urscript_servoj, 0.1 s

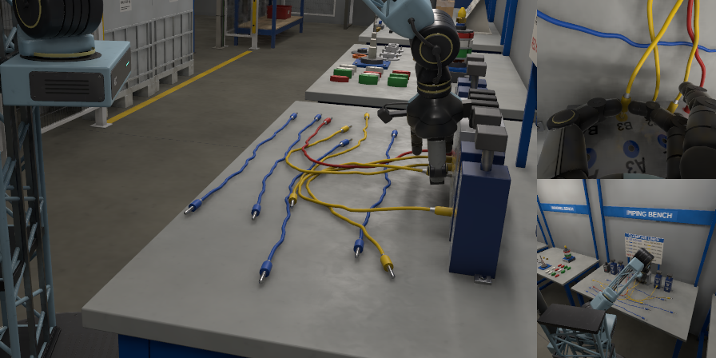R joints 45 54 35 90 -17 37 -88, 802 -214 884, 20 24 -95, 19 94 28, 8, tips 0 -19 159, 30 94 176, 0 12 160, -30 96 176. Torso joints 522. Base. Camera 368 -1426 1293, 9 94 -33, 100 -8 4
servoj([0.7924, 0.9461, 0.6169, 1.5674, -0.3009, 0.6533, -1.5394])
rq_move(241)
set_thumb([0.000, -0.019, 0.159])
set_index([0.030, 0.094, 0.176])
set_middle([0.000, 0.012, 0.160])
set_ring([-0.030, 0.096, 0.176])
set_torso([0.522])
set_base([0.000, 0.000, 0.0000])

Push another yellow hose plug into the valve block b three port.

servoj([0.7893, 0.9505, 0.6178, 1.5583, -0.3031, 0.6547, -1.5435])
rq_move(255)
set_thumb([0.000, -0.012, 0.155])
set_middle([0.000, 0.003, 0.155])
